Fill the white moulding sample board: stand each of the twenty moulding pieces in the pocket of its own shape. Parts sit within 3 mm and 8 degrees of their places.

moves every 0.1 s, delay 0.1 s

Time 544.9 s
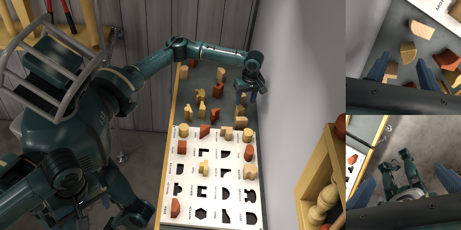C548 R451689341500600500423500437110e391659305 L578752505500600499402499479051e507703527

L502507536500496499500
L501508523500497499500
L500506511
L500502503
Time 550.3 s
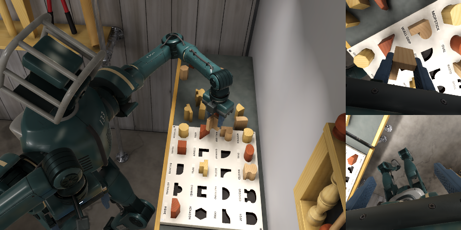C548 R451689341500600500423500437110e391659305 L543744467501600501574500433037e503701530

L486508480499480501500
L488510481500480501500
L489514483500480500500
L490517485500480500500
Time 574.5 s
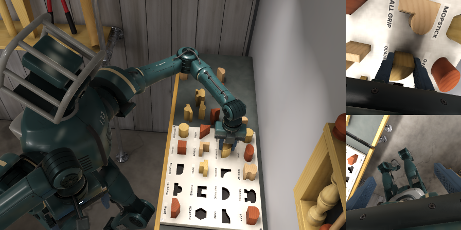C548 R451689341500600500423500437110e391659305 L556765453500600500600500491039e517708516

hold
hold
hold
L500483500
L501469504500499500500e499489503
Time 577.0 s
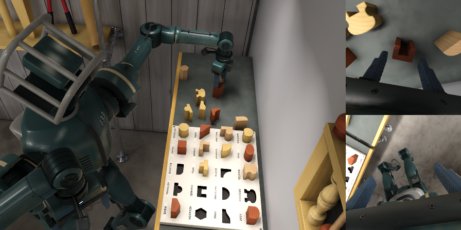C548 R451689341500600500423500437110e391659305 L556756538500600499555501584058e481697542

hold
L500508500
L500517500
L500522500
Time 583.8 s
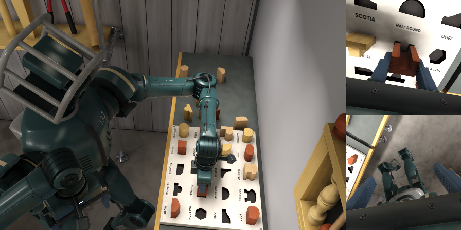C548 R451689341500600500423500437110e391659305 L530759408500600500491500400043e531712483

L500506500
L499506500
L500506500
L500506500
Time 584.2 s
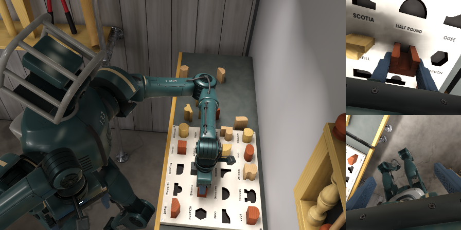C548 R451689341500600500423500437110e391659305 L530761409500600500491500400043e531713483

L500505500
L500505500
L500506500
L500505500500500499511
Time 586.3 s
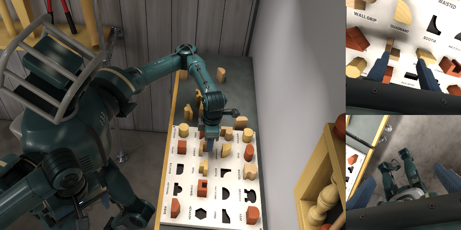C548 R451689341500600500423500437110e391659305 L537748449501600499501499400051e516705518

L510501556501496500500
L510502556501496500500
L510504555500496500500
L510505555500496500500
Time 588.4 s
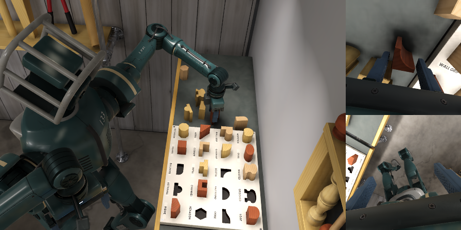C548 R451689341500600500423500437110e391659305 L546767497500600500514500401051e486698540

L500499500500500500473
hold
hold
hold
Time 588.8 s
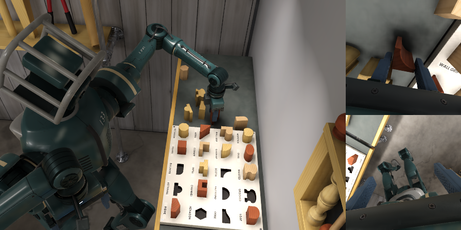C548 R451689341500600500423500437110e391659305 L546767497500600500514500401038e486698540

L500498500
L500486498500501500500
L500472494500502500500
L501462485500503500500
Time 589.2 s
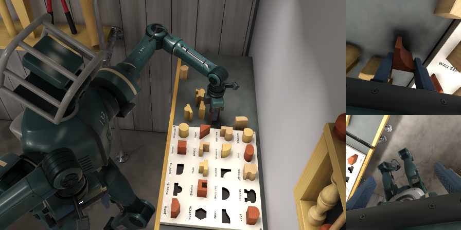C548 R451689341499600500423500437110e391659305 L546765497500600500513500401037e486697540

L502459474500503500500
L503463462500504501500
L504470455501504501500
L504479450500504500500
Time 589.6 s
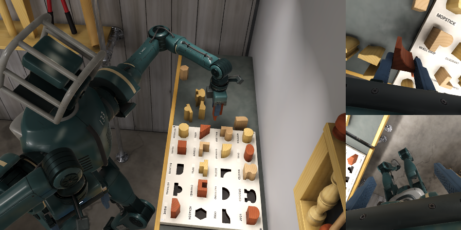C548 R451689341500600500423500437110e391659305 L547748486500600500508500400037e492699537

L504485447500504500500
Re501500500 L504491446500504500500e539505469
L504495446500504500500
L504498445499504500500
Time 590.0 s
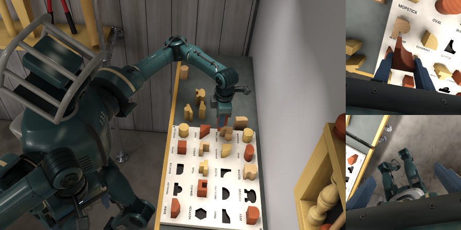C548 R451689341500600500423500437110e391659305 L548741464500600501502501400037e509703525

L504503445499503500500
L504511447500504500500
L503519452500504500500
L502529462499503499500
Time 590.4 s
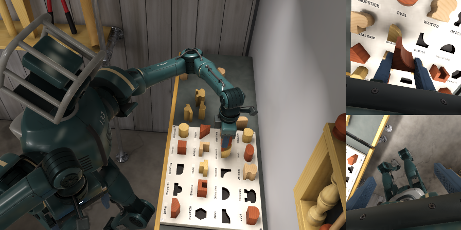C548 R451689341500600500423500437110e391659305 L550742441500600501497501400037e523705508

L502535474499503499500
L501532487500503500500
L500523495
L500512499499501500500
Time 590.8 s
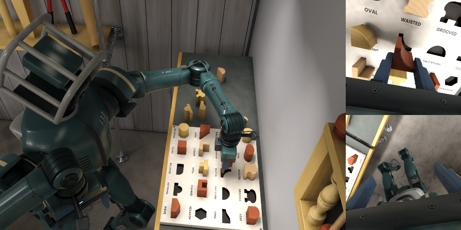C548 R451689341500600500423500437110e391659305 L551755428500600501492501400037e527710499

L500504500
hold
hold
hold
L500502501
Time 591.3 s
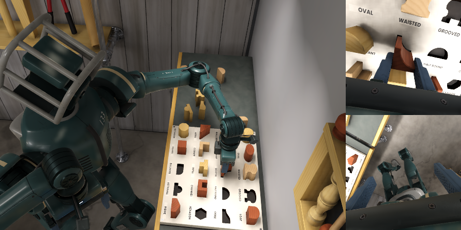C548 R451689341500600500423500437110e391659305 L551759428500600500491500400037e527711499

L500504501
L500505500e500497501
L500505500e500497501
L500505500
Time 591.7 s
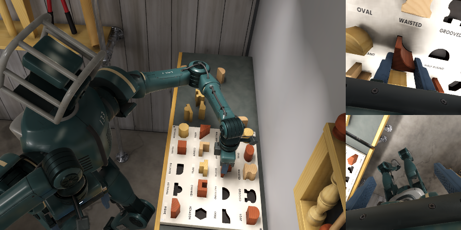C548 R451689341500600500423500437110e391659305 L551760428500600500491500400037e527711499

L500506500
L500505500
L500505500
L500506500
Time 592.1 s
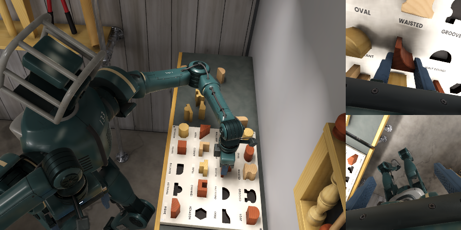C548 R451689341500600500423500437110e391659305 L551762428500600500491500400037e527712499

L500506500
L500505500500500500511
hold
hold
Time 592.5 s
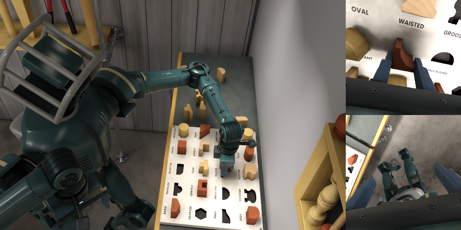C548 R451689341500600500423500437110e391659305 L551765428500600500491500400042e526713499

hold
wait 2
L500487500
L501473501
L503462506
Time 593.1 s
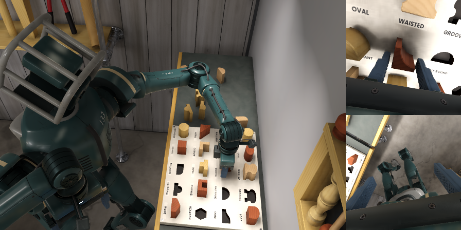C548 R451689341499600500423500437110e391659305 L551763428500600500491500400048e527712499

L505461514500499500500
L511473531500497500500
L517490545500496500489
L520499553500496500500
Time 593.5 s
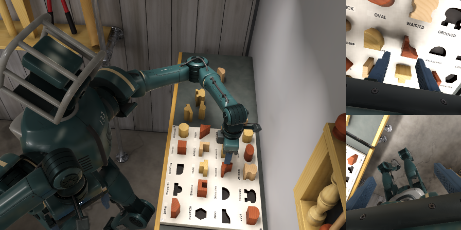C548 R451689341500600500423500437110e391659305 L553748435500600500493500400048e525707504

L520501553501497500500
L520502553501496500500
L520503552500496500500
L520504552500496500500
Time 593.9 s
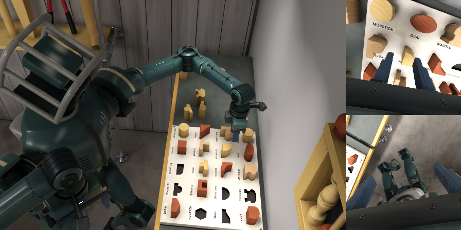C548 R451689341500600500423500437110e391659305 L562748458500600500499500400037e517706517

L520505551501496500500
L519508548501497500500
L516511542500497500500
L511513530
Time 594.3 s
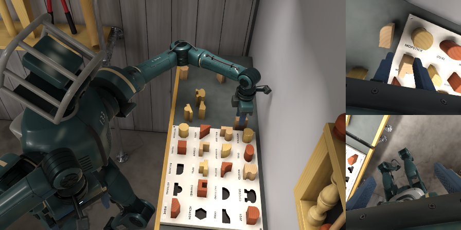C548 R451689341500600500423500437110e391659305 L571751479500600500504500400037e511705524

L506512517500498499500
L503507507
L501502502
hold
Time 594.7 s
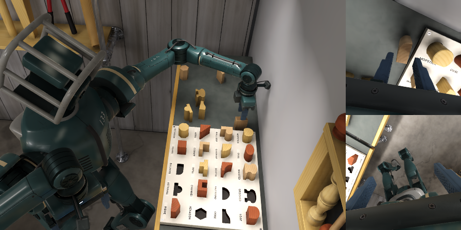C548 R451689341500600500423500437110e391659305 L574755488500600499507499400037e509705526

hold
L500508499
L500516499
L499522500
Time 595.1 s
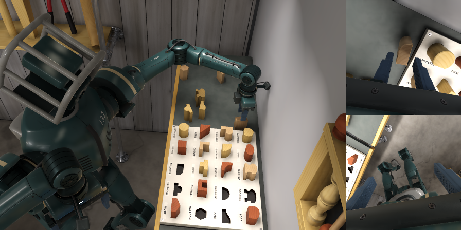C548 R451689341500600500423500437110e391659305 L574758488500600499507499400037e509705526

L499524500501500500500
L500519500
L500511499
L500505500
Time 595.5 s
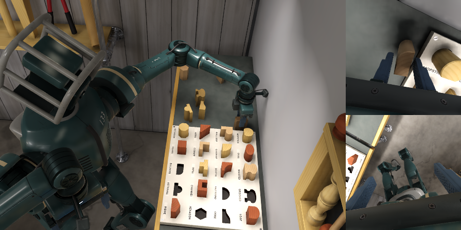C548 R451689341500600500423500437110e391659305 L574766488500600500507500400037e509707525

hold
hold
L500500500500500500473
hold
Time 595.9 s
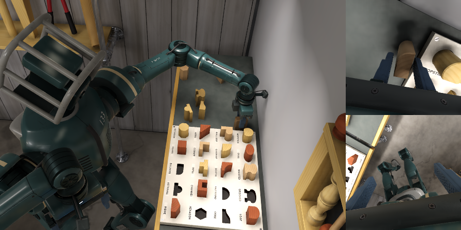C548 R451689341500600500423500437110e391659305 L574767488500600500507500400037e509707525

hold
hold
L500498500500501500500
L499488500500506500500e501494501
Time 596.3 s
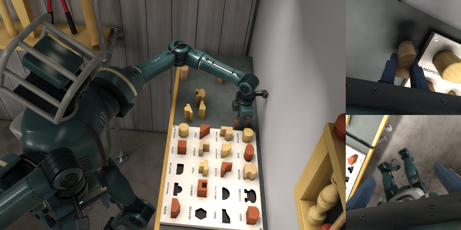C548 R451689341500600500423500437110e391659305 L574767488501600500507500400023e509707525

L499477499500511500500
L496467496500515500500
L492462493500518501500
L488462488500519500500
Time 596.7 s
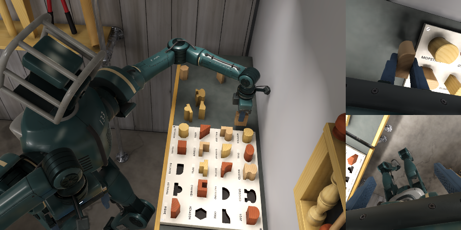C548 R451689341499600500423500437110e391659305 L573756487500600500489500401023e508705526

L483466484500519500500
L478473480500519500500
L474480476500519501500
L471488474500519501500
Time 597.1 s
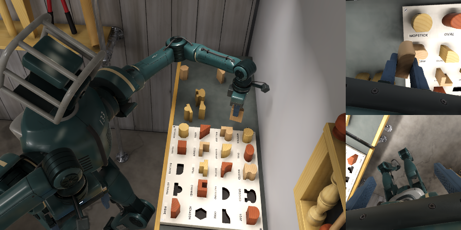C548 R451689341499600500423500437110e391659305 L564743480501600500461501408023e507703527

L469493472500519500500
L469498472500519500500
L469500472499519501500
L469500472499519501500
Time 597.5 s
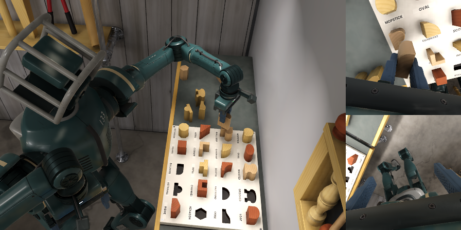C548 R451689341499600500423500437110e391659305 L551740468501600501436501423023e507702527

L468501471500519500500
L468502471500519500500
L469503472500519501500
L469504472500519501500e512500489
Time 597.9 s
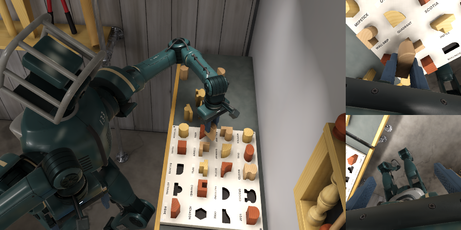C548 R451689341499600500423500437110e391659305 L537741456501600500417501444023e510703524

L469505472500519500500e514499486
L469507472499520500500
L469510473500520501500
L470514474500519501500
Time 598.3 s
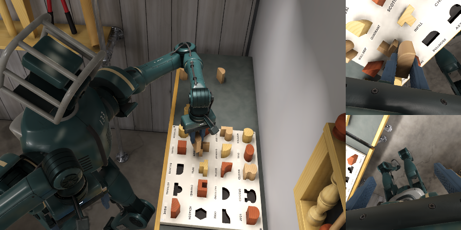C548 R451689341499600500423500437110e391659305 L524744444501600500404501470023e516704518

L473518475500519500500
L478523479499518500500
L482526485499516501500
L489524492500513501500
